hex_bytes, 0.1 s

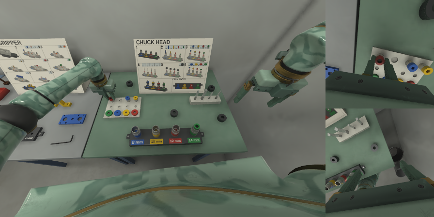R 341 325 244, 1 100 0, 99 -1 -16, 110. L -306 500 401, 0 100 0, 100 0 5, 25. Base. Camera 542, 0 84 55, 100 0 0

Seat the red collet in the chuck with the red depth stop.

8008008008008008000007FD8097C2800800800D81800800800
